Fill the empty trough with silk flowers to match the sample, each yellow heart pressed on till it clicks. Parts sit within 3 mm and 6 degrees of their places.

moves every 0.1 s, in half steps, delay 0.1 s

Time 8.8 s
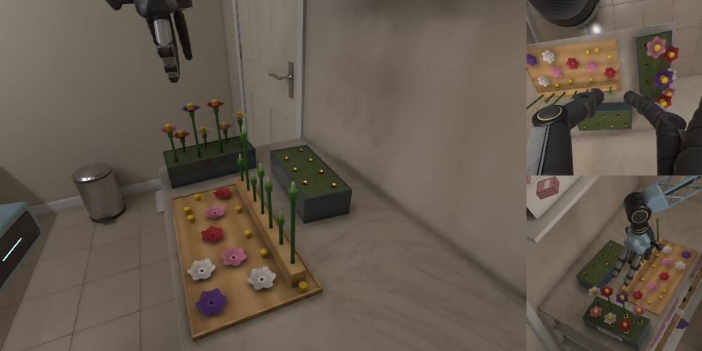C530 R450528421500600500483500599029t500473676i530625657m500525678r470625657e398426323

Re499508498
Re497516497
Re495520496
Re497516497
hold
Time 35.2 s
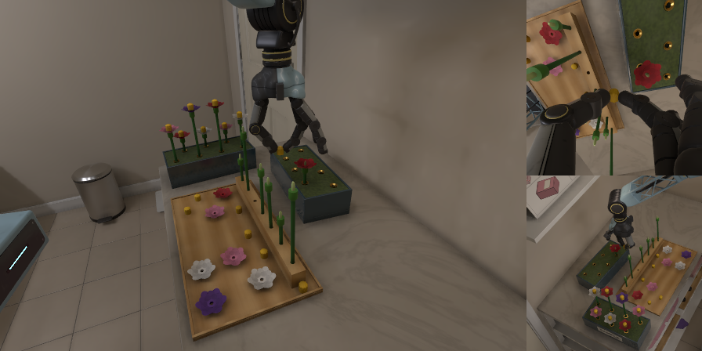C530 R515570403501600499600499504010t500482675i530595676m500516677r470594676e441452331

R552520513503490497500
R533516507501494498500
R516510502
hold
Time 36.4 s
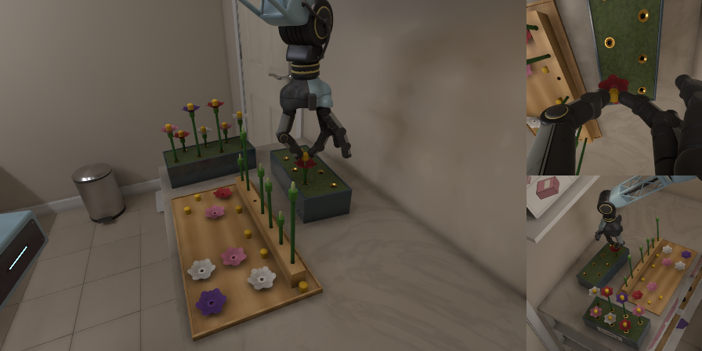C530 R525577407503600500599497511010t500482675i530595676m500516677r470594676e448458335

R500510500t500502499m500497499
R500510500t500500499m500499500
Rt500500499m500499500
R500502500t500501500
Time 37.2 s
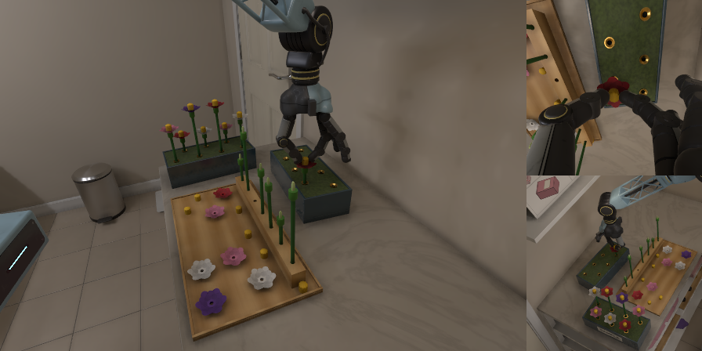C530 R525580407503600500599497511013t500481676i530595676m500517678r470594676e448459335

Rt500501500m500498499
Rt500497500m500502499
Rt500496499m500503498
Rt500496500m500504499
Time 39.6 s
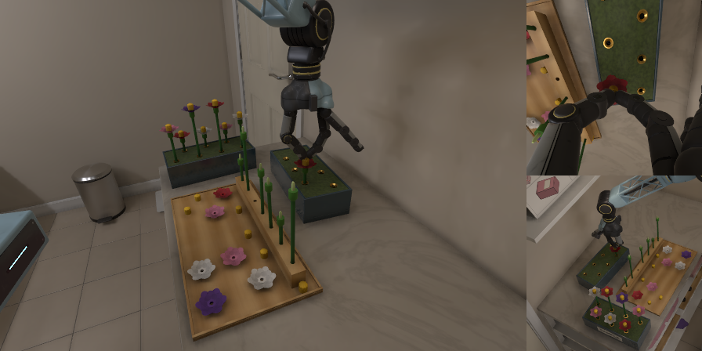C530 R526578407503600500599497511000t500491676i530619662m500510678r470619662e448459335

R499538498i500496503r500496503
R499542498i500499501r500499501
R501546498499500502500i500501499
R501548498r500501499
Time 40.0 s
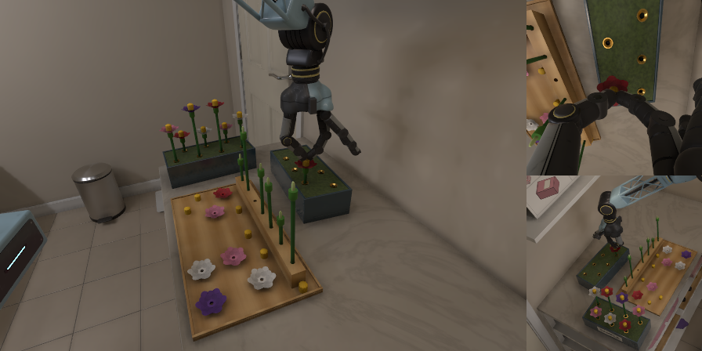C530 R526578407504600501599496511000t500492675i530614665m500511677r470615665e448459335

hold
hold
R499534498
R497520497e508506494
R497512497
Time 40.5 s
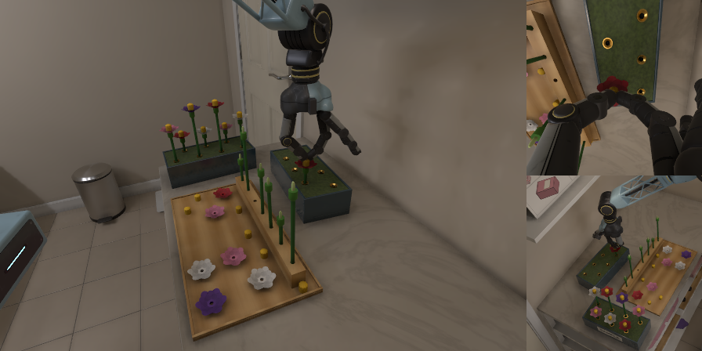C530 R526578407504600501599496511000t500492674i530615664m500511677r470615664e448459335

R497506497
R498502499i500501500
R500498500
R500494500
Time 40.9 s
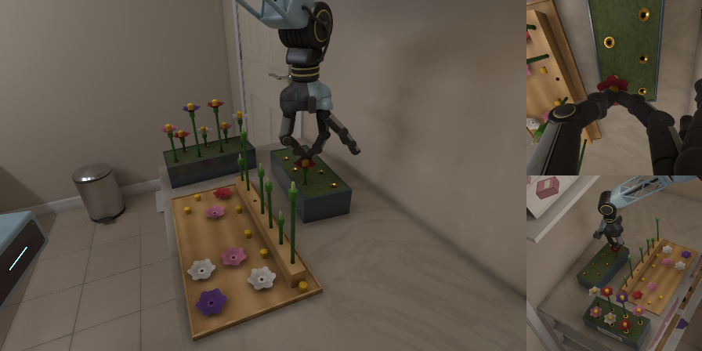C530 R525578407503600500599497511000t500491676i530616664m500510678r470615664e448459334

R500490500
R500486500t500500499i500502498m500497498r500503498
R500484500t500491500i500506495m500507499r500507495
Rt500485500i500508493m500513500r500508493
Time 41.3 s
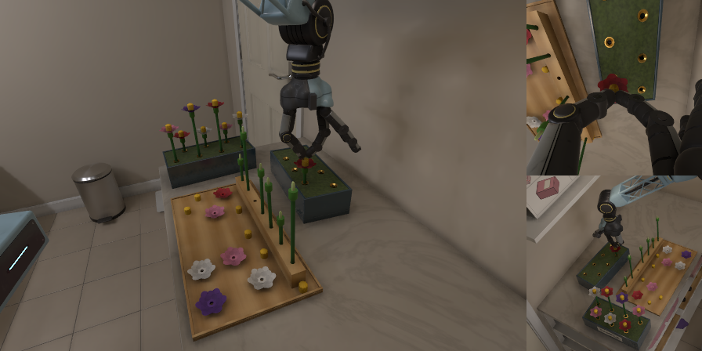C530 R525575407503600500599497511000t500489676i530617664m500510678r470617663e447458334

Rt500486500i500507494m500513500r500506495
Rm500509501
hold
R498496499
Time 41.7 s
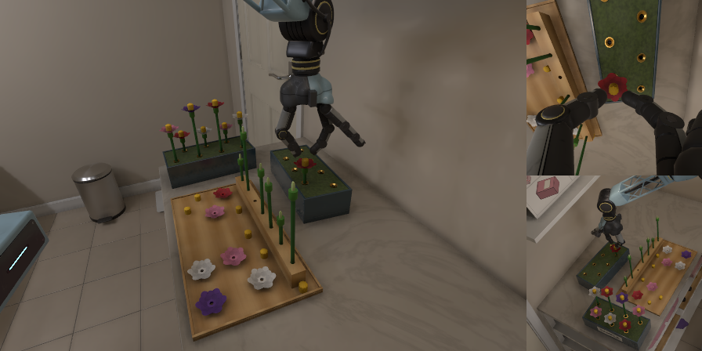C530 R525575407503600500599497511024t500476676i530624657m500523678r470625657e447458334

R498484501
R492474506t500498500m500502500
R476478520
R459490536498502499500m500501500
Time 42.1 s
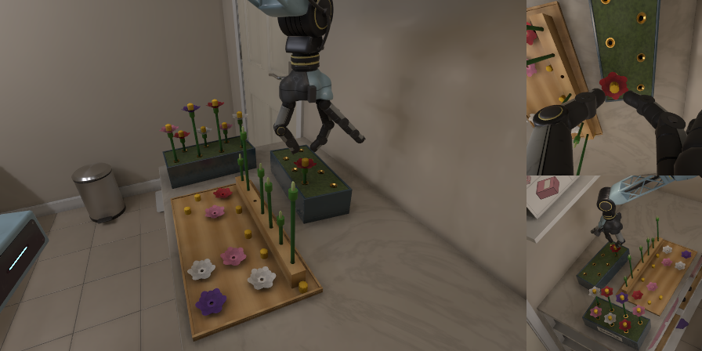C530 R524571408503600500599497511027t500474676i530625657m500524678r470625657e445456334

R442500550496504499500
R430502557
R420504554
R416506547
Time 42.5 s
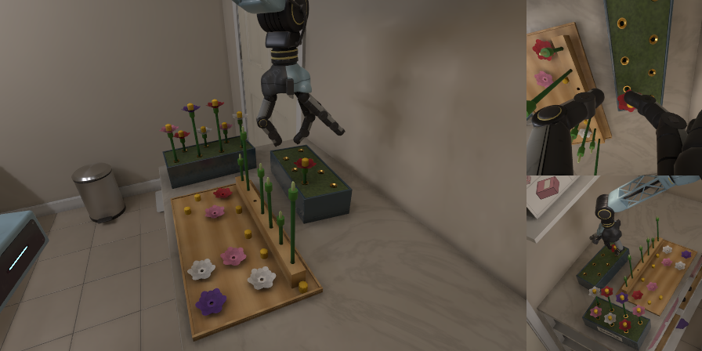C530 R511571419503600499600497509029t500473676i530625657m500525678r470625657e439454340

R411512529500496500500
R409516514502492501500
R418518502502490501500
R434518500502492501500
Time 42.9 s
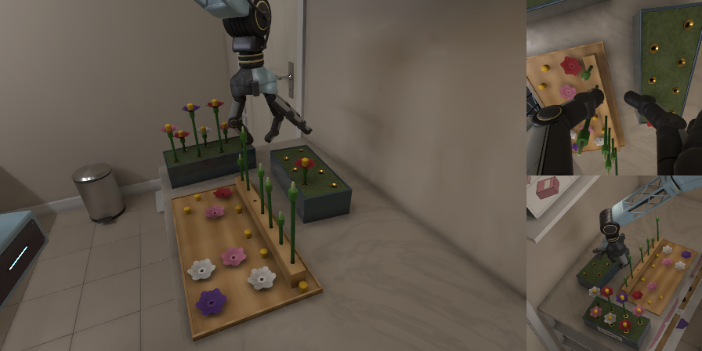C530 R492574424504600499599496513029t500473676i530625657m500525678r470625657e430449341

R456518502502494501500
R472516503502496501500
R487510501
hold
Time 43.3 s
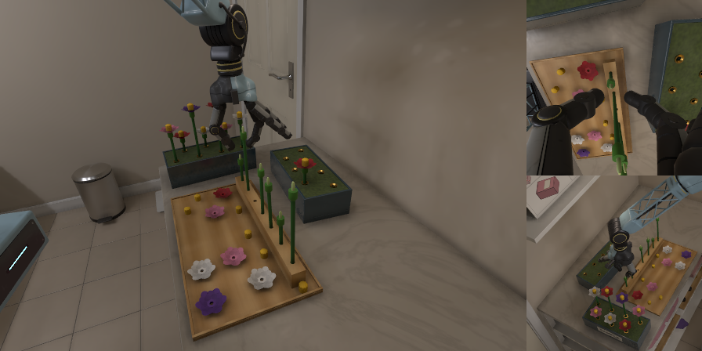C530 R483577425504600501598496517029t500473676i530625657m500525678r470625657e428448340

hold
R500500500
R500502500
R500514500
R501526498
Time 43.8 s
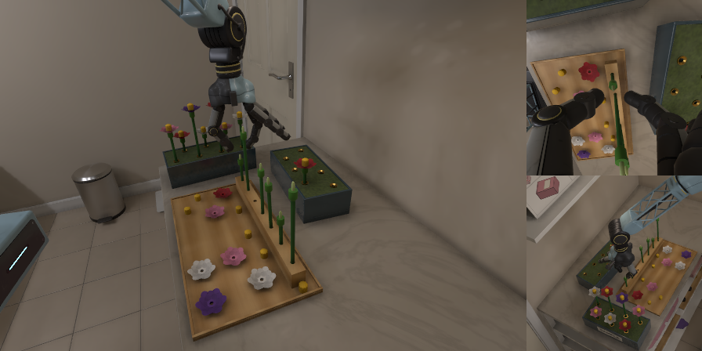C530 R483578425504600501598496517029t500473676i530625657m500525678r470625657e428448341

R501538498
R500540500
R500536500
R500528500t500501500m500498500
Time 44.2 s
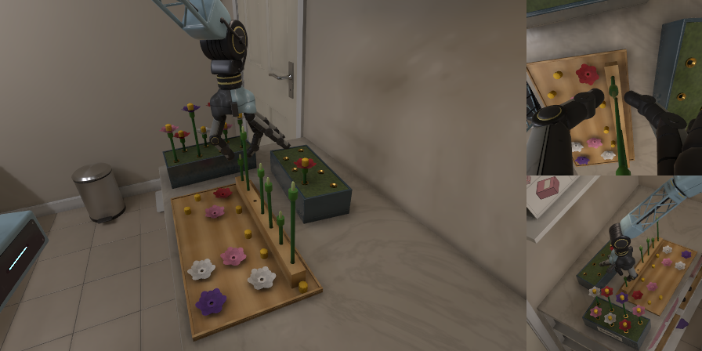C530 R483586425503600501598497517029t500473676i530625657m500525678r470625657e431451343

R501518498t500505500m500494500e512508501
R500508500t500508500m500491500
Rt500510500m500495500
Rt500505500m500494500
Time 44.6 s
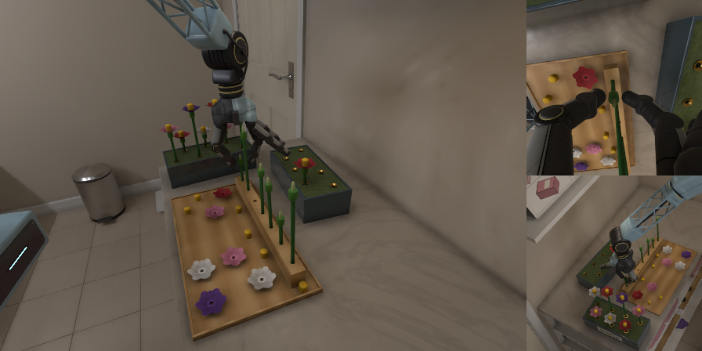C530 R483589425503600501599496517017t500478676i530625657m500519678r470625657e432452344

Rt500505500
Rt500503499i500498502m500491497r500499501
R501496498t500509496i500493506m500484493r500495504
R500482500t500513494m500478489r500491507
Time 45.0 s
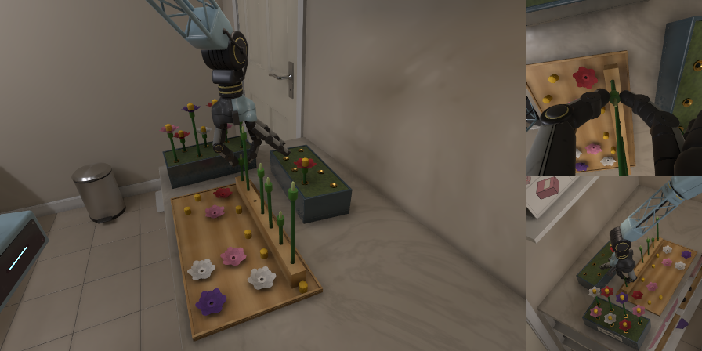C530 R483589425504600501599496517012t500481676i530624658m500516679r470624657e432452344

R500464500i500492506m500479490r500492506
R498442499t500514494i500492506m500478490r500492506
R502432501500498500500i500492506r500492505
R513434506500492500500i500492505r500492505
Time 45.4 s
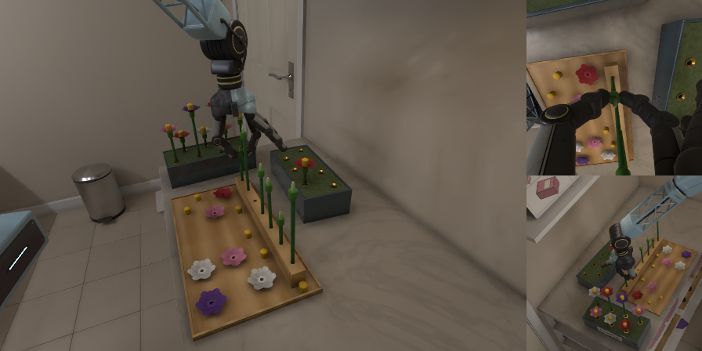C530 R483580425504600501598496517010t500482675i530614666m500515678r470614666e429448340

R527448514499484502500i500492505r500492505
R547466524499476502500i500492505r500492505
R562482532500468500500i500492505r500492505
R568490538500464500500i500492504r500491504
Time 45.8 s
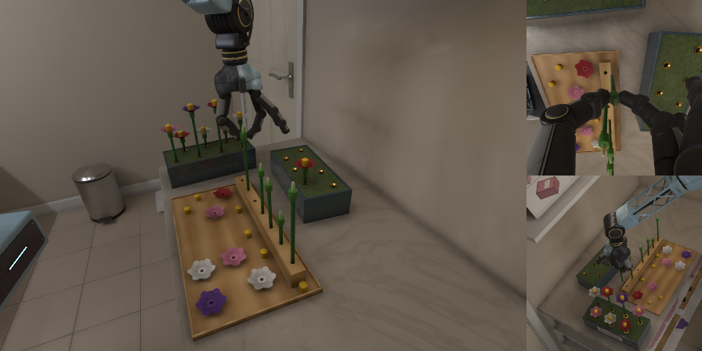C530 R490570429503600501595497531010t500482675i530604672m500515678r470604672e433451340

R571490537500464500500
R571488535501464498500r500495502
R569488536501464498500i500497501
R560496532500468500500
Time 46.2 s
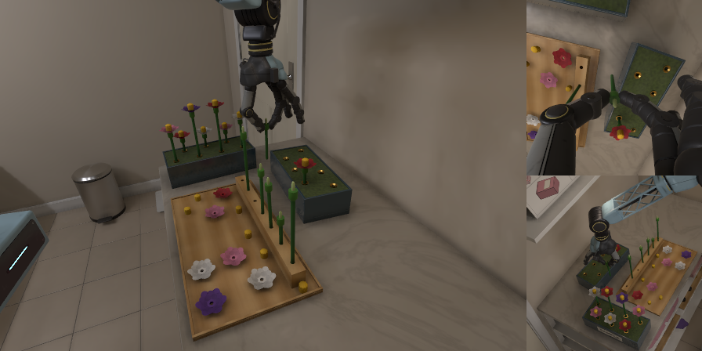C530 R505567437503600502583497556010t500482675i530597675m500515678r470596675e444461345

R549508526500472500500
R534510518502480499500
R523508513502486499500
R513502504
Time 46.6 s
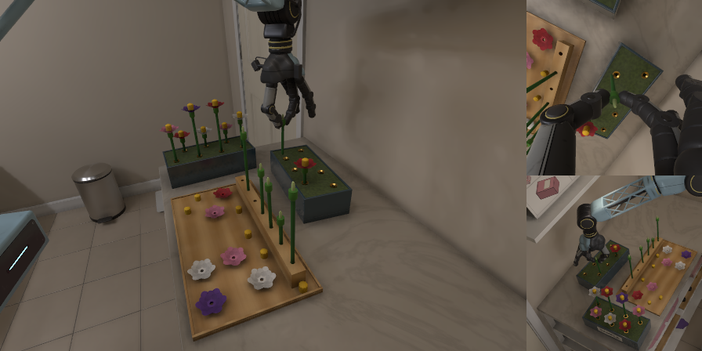C530 R515569442502600502571497570010t500482675i530595676m500515678r470595676e450469349

R504500501
R498500499
hold
hold
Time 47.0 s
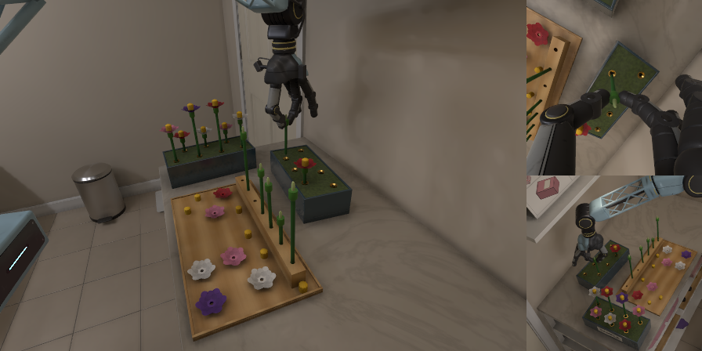C530 R516569442502600503570497572010t500482675i530595676m500515678r470595676e451469349

R499506498502500499500
R497512497503500497500
R497518497503500497500
R498524499
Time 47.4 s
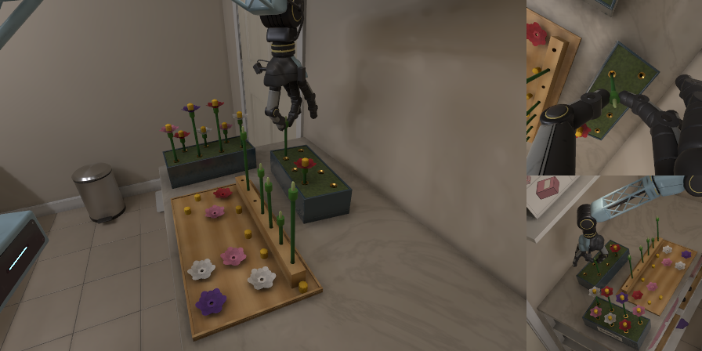C530 R516571442504600504570495572010t500482675i530595676m500515678r470595676e450468348

R500536500
R502548501e515518504
R500554500e517520505
R501554498t500510496m500483493
